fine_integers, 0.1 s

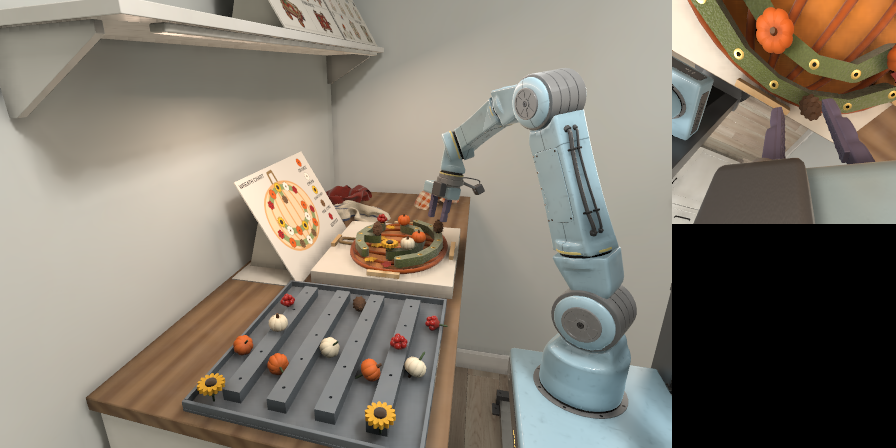R 365 -308 986, 14 14 -98, 71 -70 1, 38. Base. Camera 291 802 1363, 30 -89 -34, -95 -31 -4
36534,-30845,98607,-28185,-11834,-2849,3847,0,0,0

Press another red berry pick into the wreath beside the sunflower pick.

36685,-25658,100281,-27710,-12772,-2661,3846,0,-14,0
